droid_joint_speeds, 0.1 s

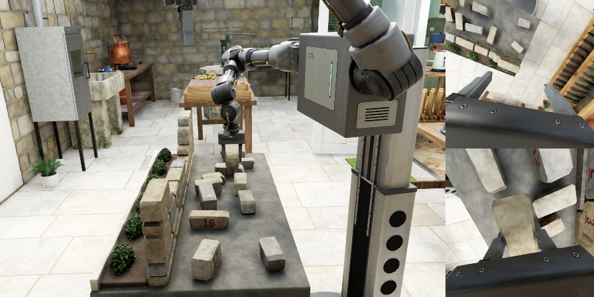R joints 85 64 -120 128 -63 -22 -108, 329 -393 156, -1 -1 -100, 98 -22 -1, 56. L joints 146 -5 -143 61 -85 74 130, 544 141 671, 0 0 -100, 0 100 0, 110. Torso joints 813. Base. Camera 629 1060 702, -17 -93 -32, -98 19 -3

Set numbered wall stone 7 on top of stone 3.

[0.22, 0.19, 0.16, -0.76, -0.12, 0.54, -0.86, 0.60, 0.00, 0.02, 0.01, 0.01, 0.00, -0.02, 0.00, 0.00, 0.000, 0.000, 0.000, 0.00]
